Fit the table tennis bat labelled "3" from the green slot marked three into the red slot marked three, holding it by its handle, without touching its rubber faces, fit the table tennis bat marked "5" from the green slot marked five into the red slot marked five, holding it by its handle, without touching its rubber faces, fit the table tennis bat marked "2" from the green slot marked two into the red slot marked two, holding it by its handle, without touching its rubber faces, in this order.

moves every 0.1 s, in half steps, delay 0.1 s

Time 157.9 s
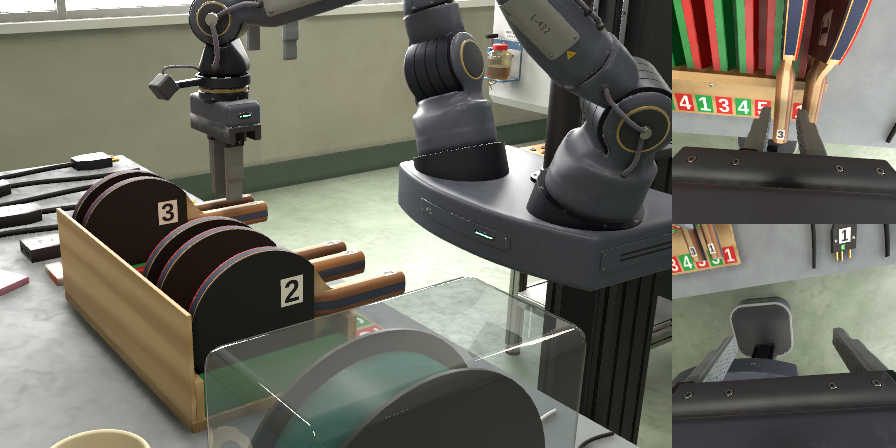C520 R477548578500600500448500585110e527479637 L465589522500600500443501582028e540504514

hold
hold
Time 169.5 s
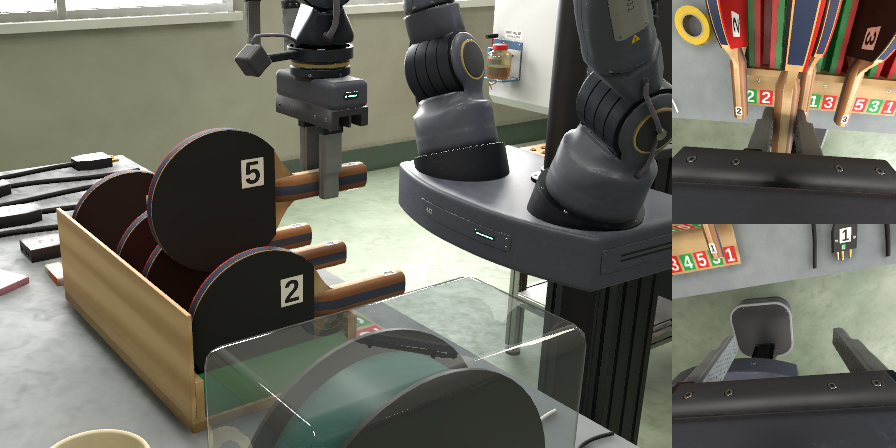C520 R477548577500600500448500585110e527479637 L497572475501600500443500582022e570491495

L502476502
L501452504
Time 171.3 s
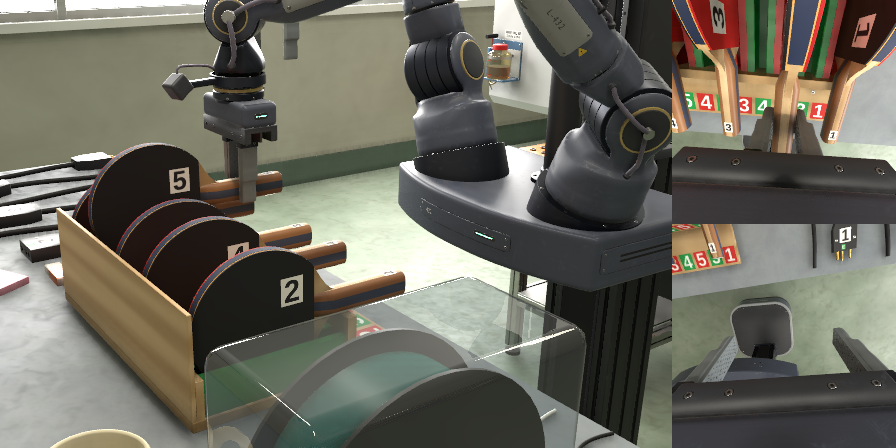C520 R477548577500600500448500585110e527479637 L471587514500600500443500582022e545501509

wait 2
L502498500
L502500498
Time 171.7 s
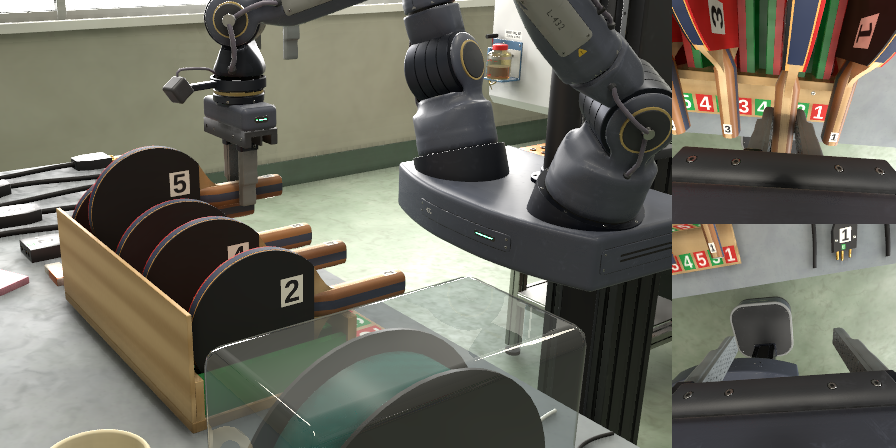C520 R477548577500600500448500585110e527479637 L471587514500600500443500582022e545501509

L502502498
L502510498
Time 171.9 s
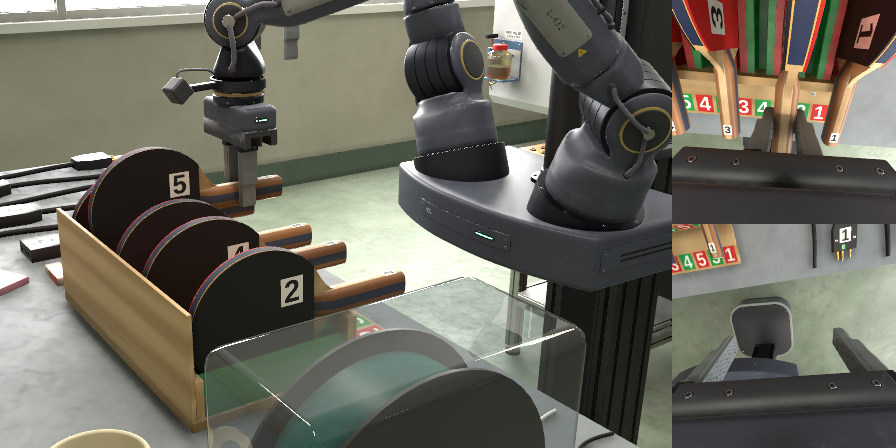C520 R477548577500600500448500585110e527479637 L471587514500600500443500582022e545501509

L502520498
L502532498
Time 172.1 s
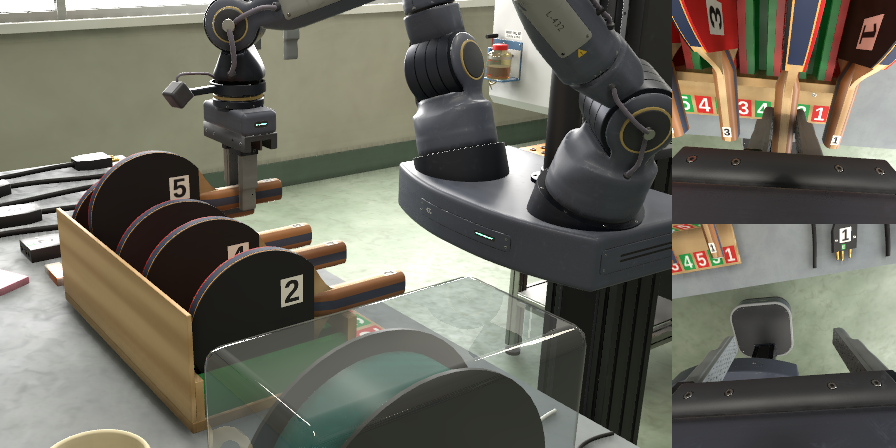C520 R477548577500600500448500585110e527479637 L471589514500600500443500582022e544502509

L502542500
L502538502
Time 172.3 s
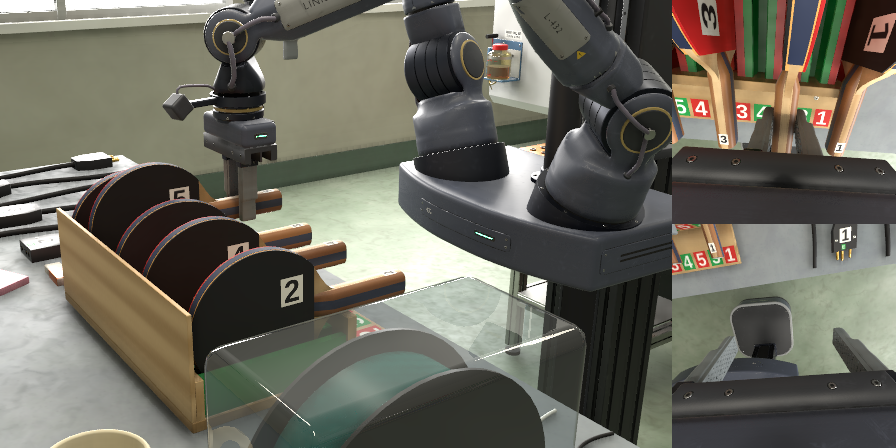C520 R477548577500600500448500585110e527479637 L471593514500600500443500582022e543503509

L502526502
L502514500
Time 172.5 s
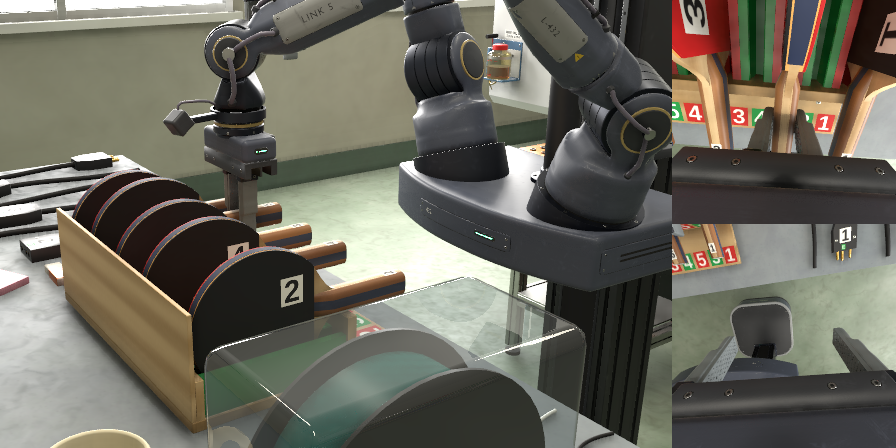C520 R477548577500600500448500585110e527479637 L471597514500600500443500582022e542504508

hold
L502498500
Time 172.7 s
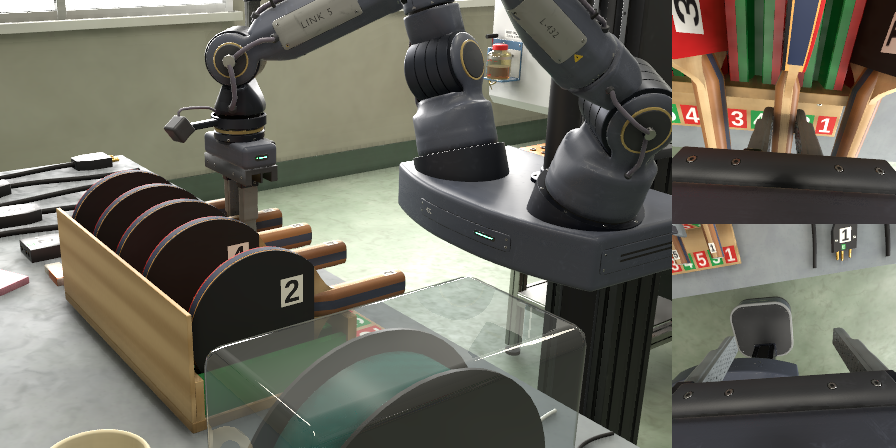C520 R477548577500600500448500585110e527479637 L471599514500600499443500582022e541505508

hold
hold
L502500500500500500510
L502500500500500500505
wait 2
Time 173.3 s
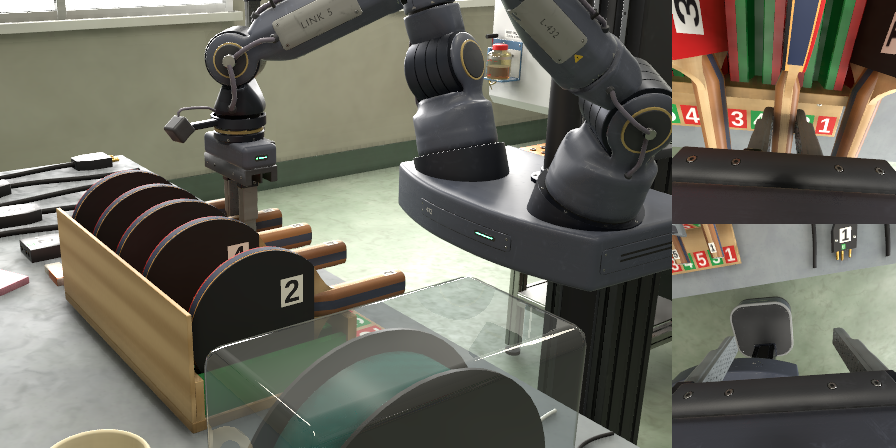C520 R477548577500600500448500585110e527479637 L471599514500600500443500582022e541505508

hold
hold
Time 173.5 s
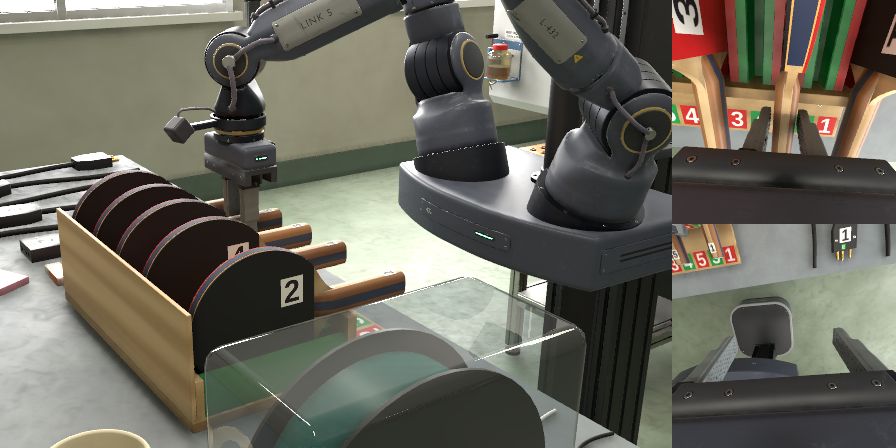C520 R477548577500600500448500585110e527479637 L471599514500600500443500582027e541505508

hold
hold
L502472502
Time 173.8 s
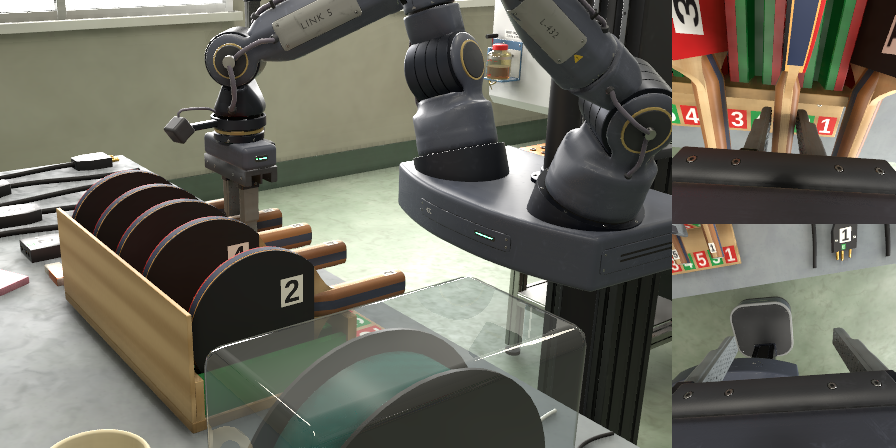C520 R477548577500600500448500585110e527479637 L471599514500600500443500582027e541505508

L502448500
L506436497
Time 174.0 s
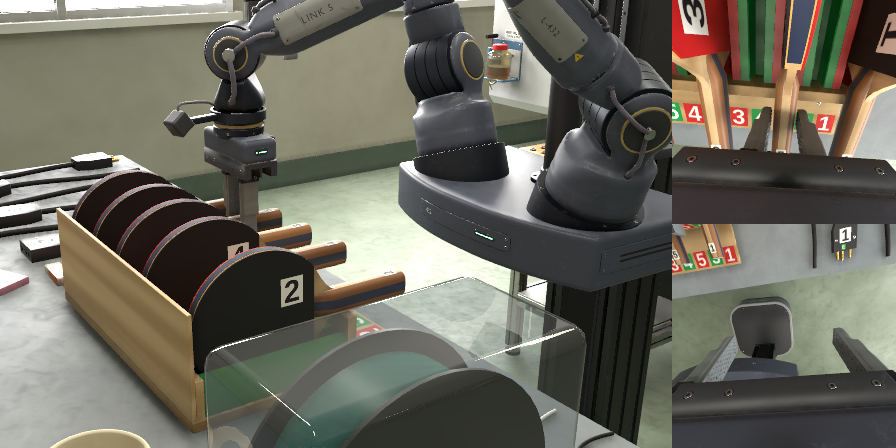C520 R477548577500600500448500585110e527479637 L471595514500600500443500582027e542505508

L511440490
L526458466
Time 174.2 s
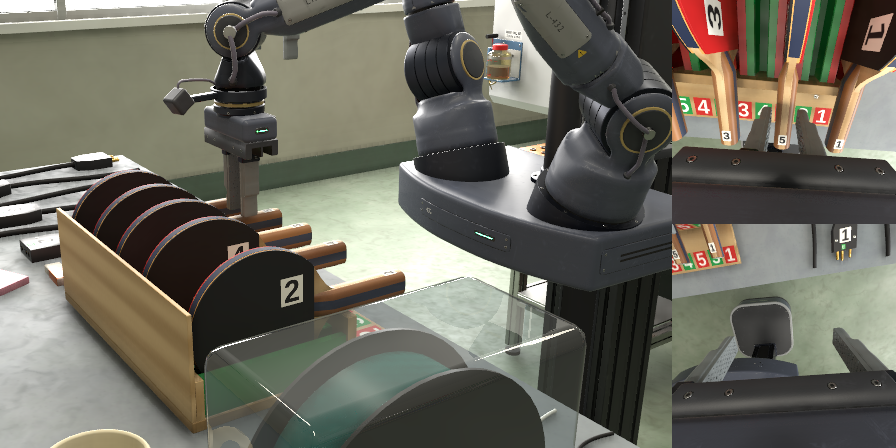C520 R477548577500600500448500585110e527479637 L471588513500600499443500582027e544502509

L544482439
L554494424
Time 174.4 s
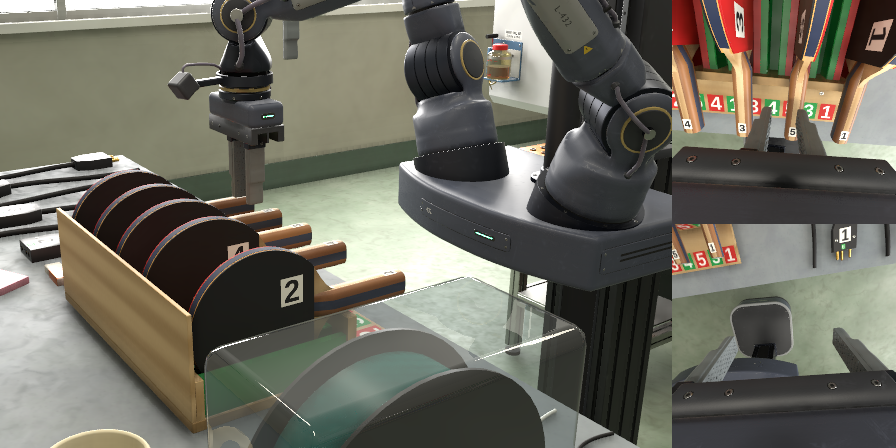C520 R477548578500600500448500585110e527479637 L475585509500600499443500582027e547499507

L557494419
L559492419
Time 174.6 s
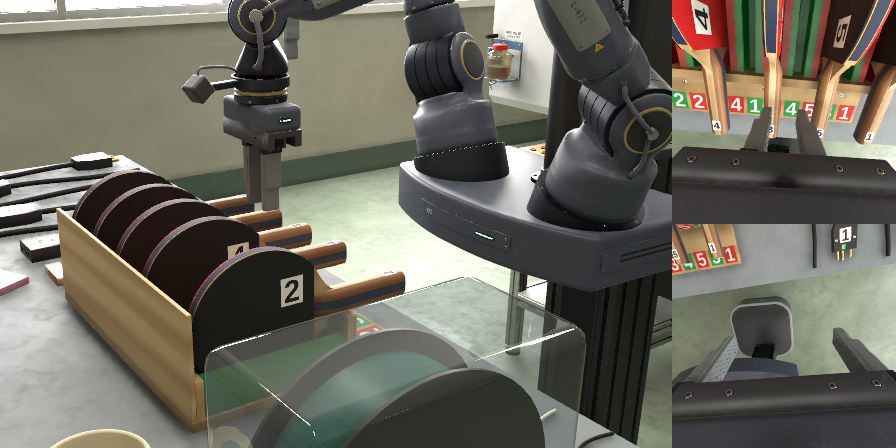C520 R477548577500600500448500585110e527479637 L480584500500600500443500582027e552497503

L557492419
L557494419
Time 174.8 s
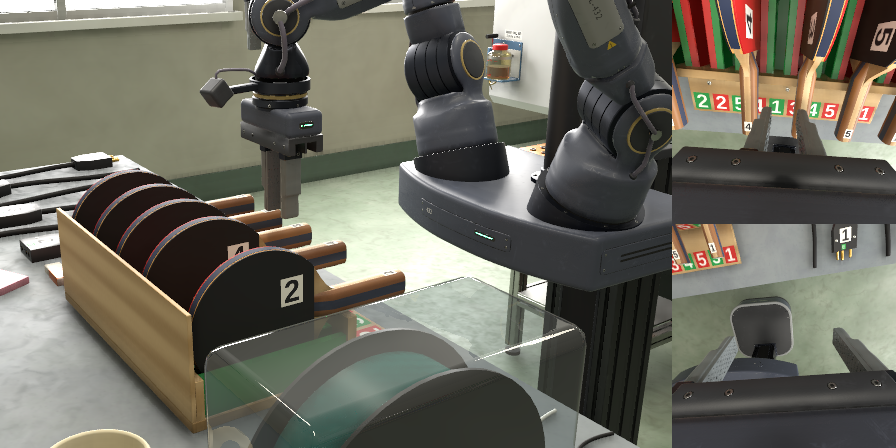C520 R477548577500600500448500585110e527479637 L487584491500600500443500582027e558495500

L559494417
L558492421
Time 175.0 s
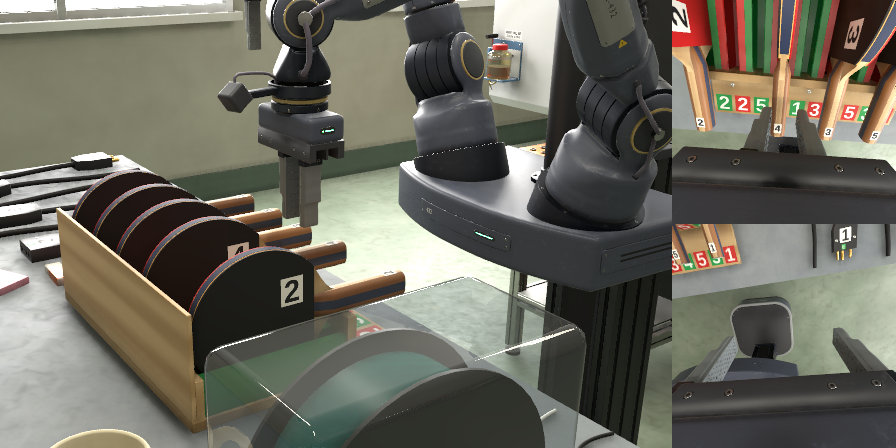C520 R477548577500600500448500585110e527479637 L493583482500600500443500582027e563494496

L559494419
L556504424
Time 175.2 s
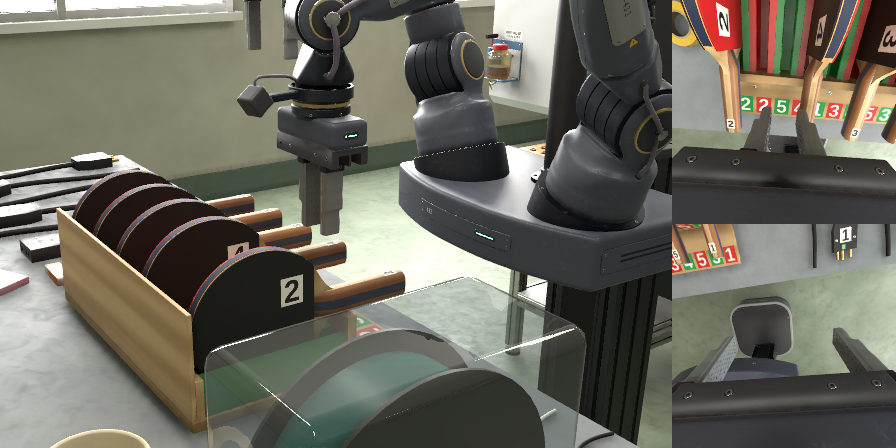C520 R477548577500600500448500585110e527479637 L499583473500600500443500582027e568493494

L551516428
L535526451
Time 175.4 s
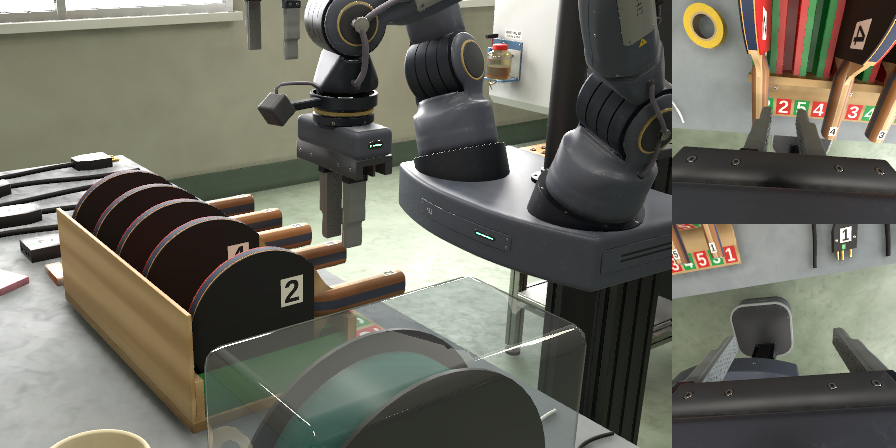C520 R477548577500600500448500585110e527479637 L505584465500600500443500582027e571493491

L519528477
L507522495
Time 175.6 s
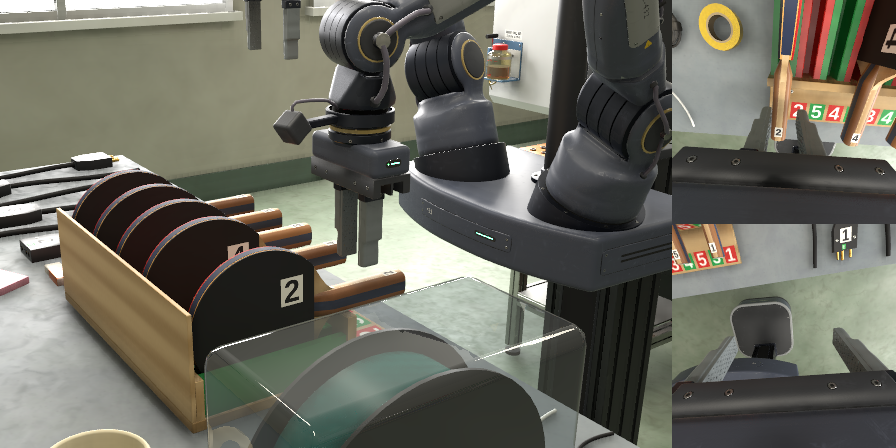C520 R477548577500600500448500585110e527479637 L508587460500600500443500582027e573493489

L502512500
hold
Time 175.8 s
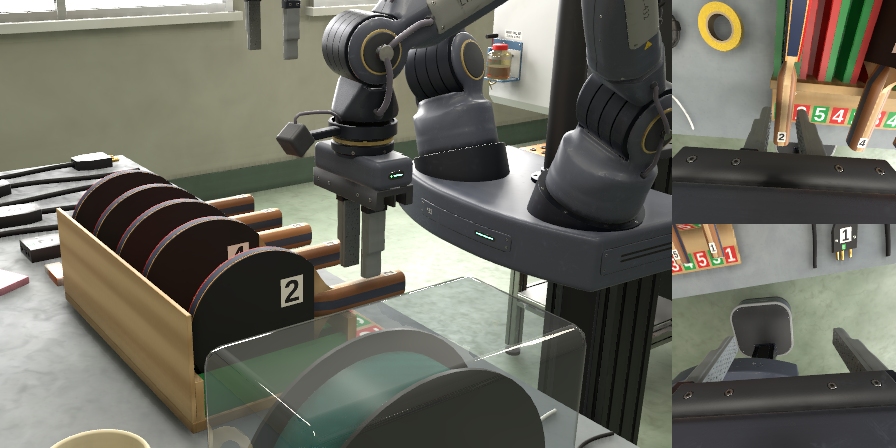C520 R477548577500600500448500585110e527479637 L508589460500600500443500582027e573494488

hold
hold
L500510502
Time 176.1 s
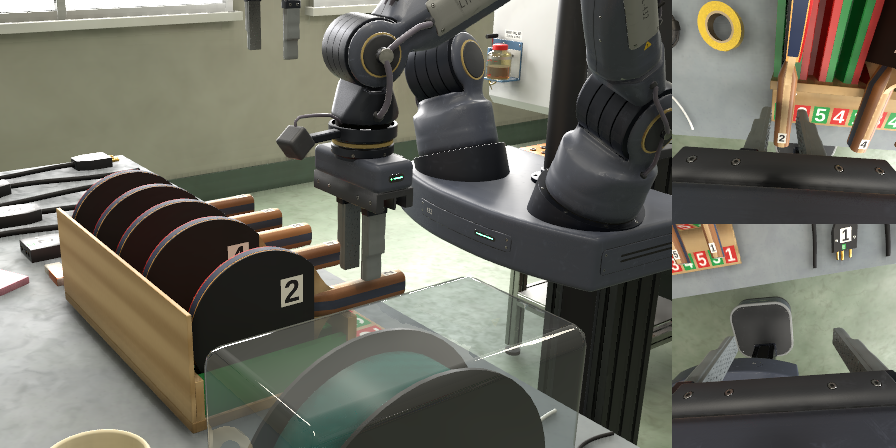C520 R477548577500600500448500585110e527479637 L508589460500600500443500582027e572494488

L500522502
L500534502
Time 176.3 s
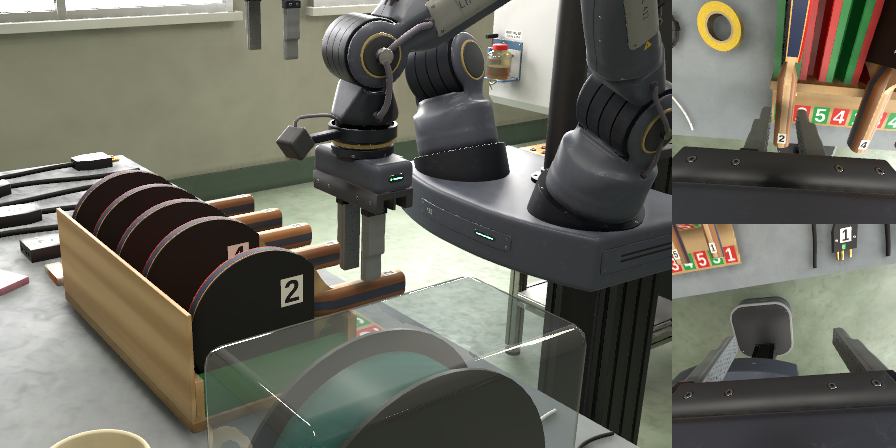C520 R477548577500600500448500585110e527479637 L508590460500600500443500582027e572495488

L502538500
L502528500
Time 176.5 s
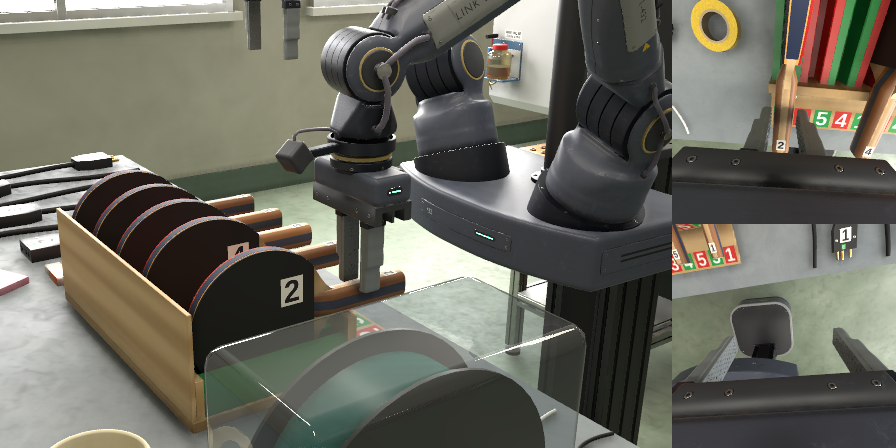C520 R477548577500600500448500585110e527479637 L508594460500600500443500582027e571496487

L502516502
hold
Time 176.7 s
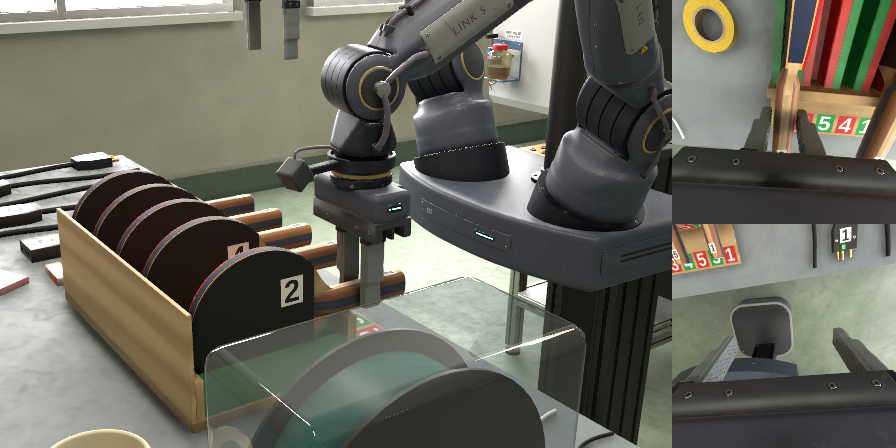C520 R477548577500600500448500585110e527479637 L508598460500600500443500582027e569497486

hold
L500498500500500500472
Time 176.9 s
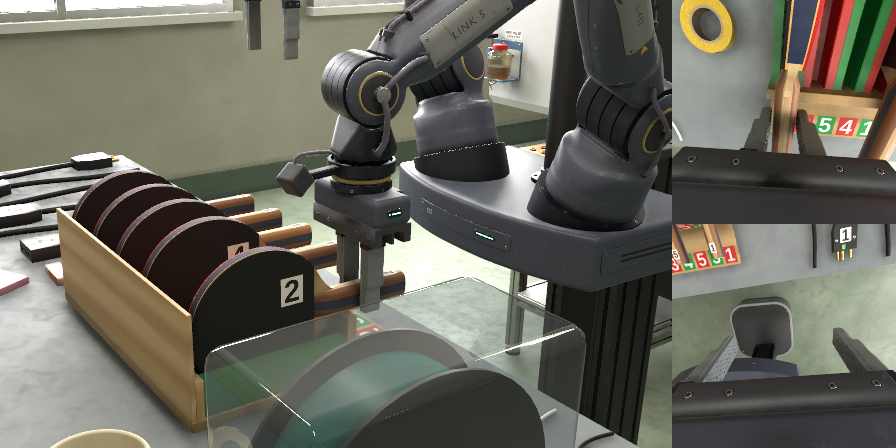C520 R477548577500600500448500585110e527479637 L508599460500600500443500582027e569497486

hold
hold
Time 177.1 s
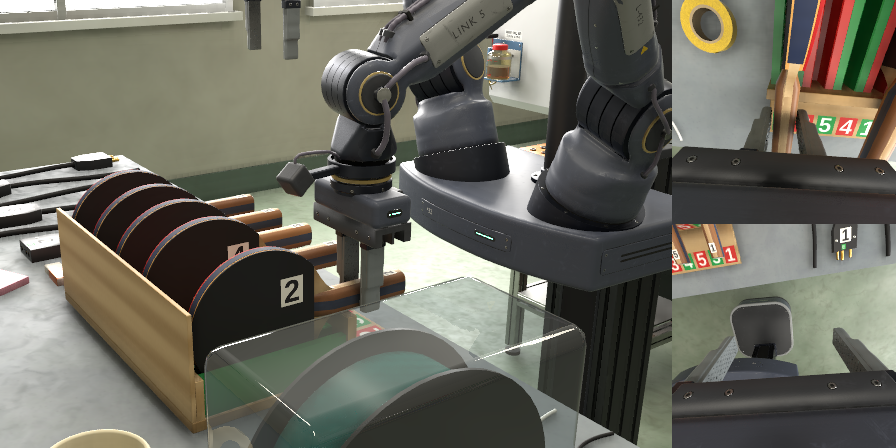C520 R477548577500600500448500585110e527479637 L508599460500600500443500582027e569497486

hold
hold
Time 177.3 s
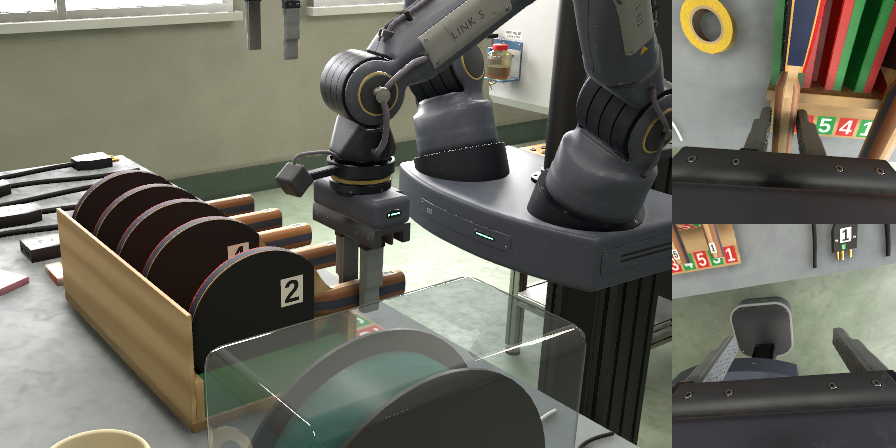C520 R477548577500600500448500585110e527479637 L508599460500600500443500582027e569497486

hold
hold
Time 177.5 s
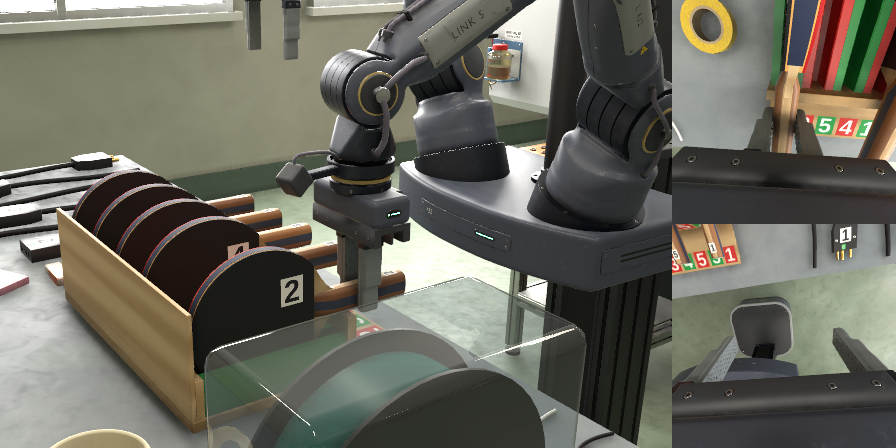C520 R477548577500600500448500585110e527479637 L508599460500600500443500582022e569497486

hold
L502476502
L502452502
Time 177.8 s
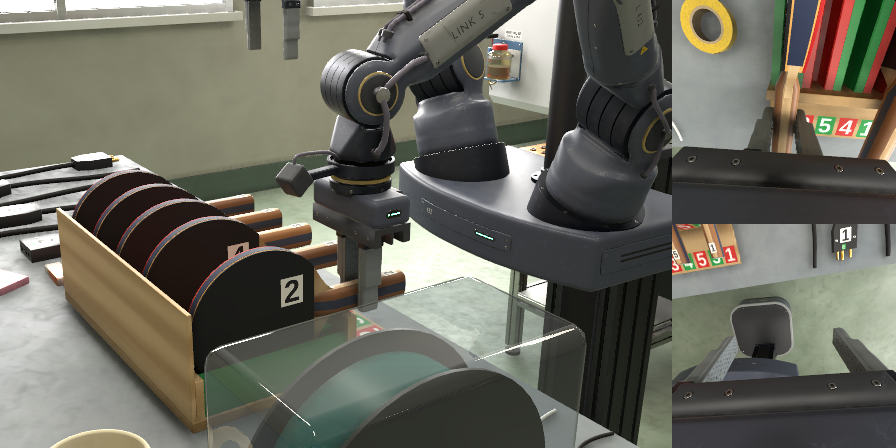C520 R477548577500600500448500585110e527479637 L508598460500600500443500582022e569497486

L500434502
L500432502
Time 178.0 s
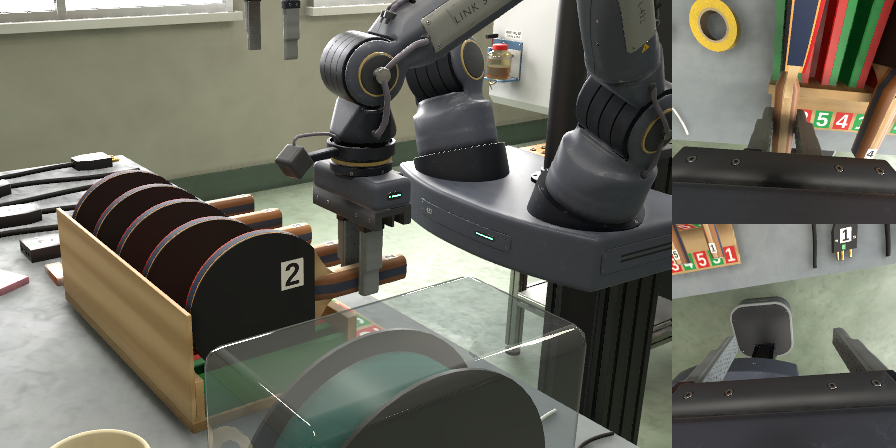C520 R477548577500600500448500585110e527479637 L508592460501600500443500582022e571496487

L500454500
hold
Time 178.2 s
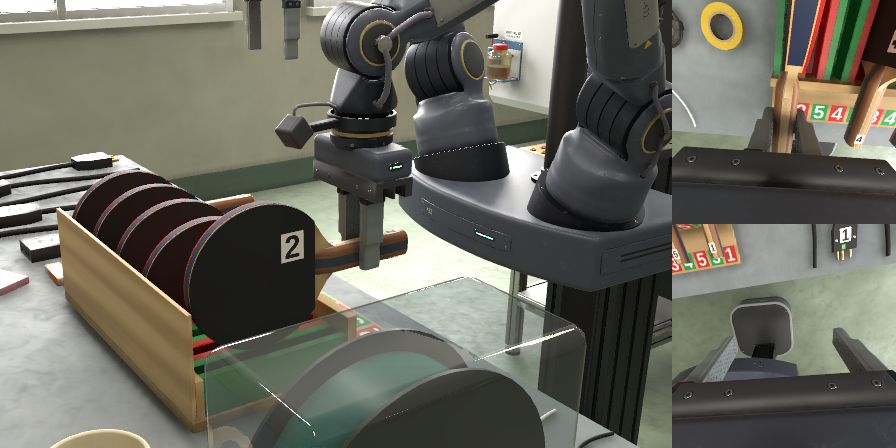C520 R477548577500600500448500585110e527479637 L508585460500600500443500582022e573494488

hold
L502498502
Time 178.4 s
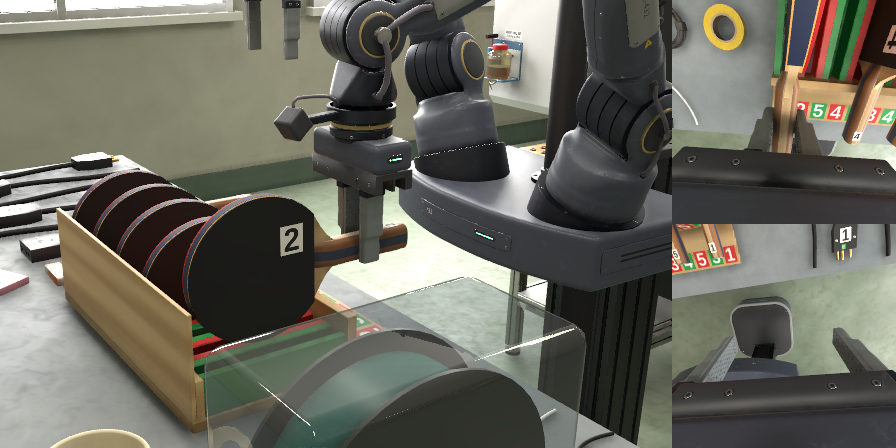C520 R477548577500600500448500585110e527479637 L508585460501600500443500582022e573493489

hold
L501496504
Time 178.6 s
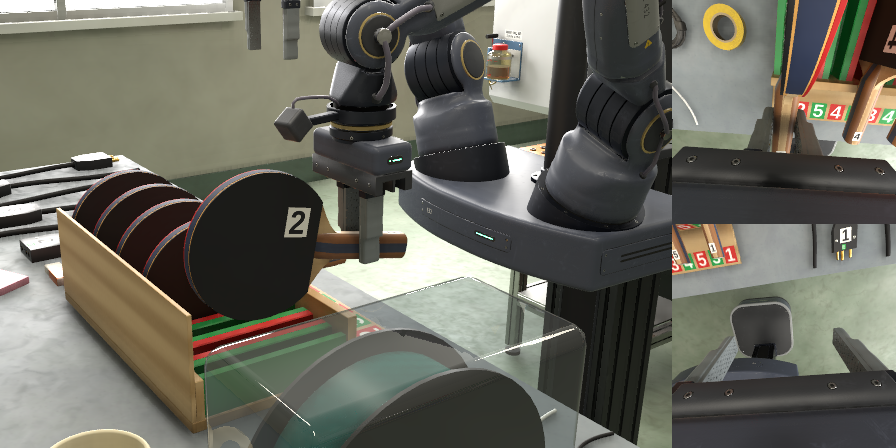C520 R477548577500600500448500585110e527479637 L508585460501600500443500582022e573493489

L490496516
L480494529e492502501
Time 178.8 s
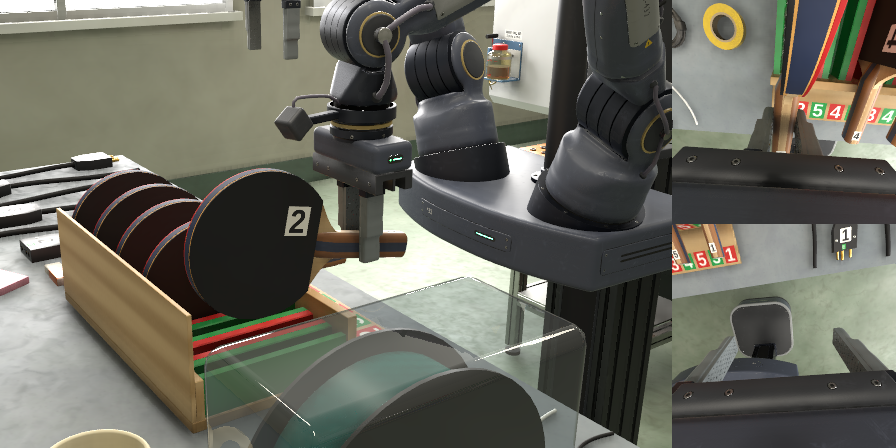C520 R477548577500600500448500585110e527479637 L508585460501600500443500582022e573493489

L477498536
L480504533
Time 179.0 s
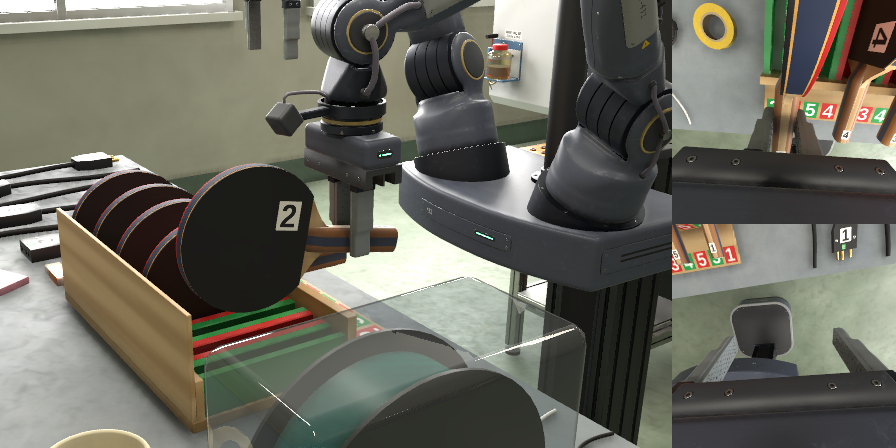C520 R477548577500600500448500585110e527479637 L505584464501600500443500582022e572493489

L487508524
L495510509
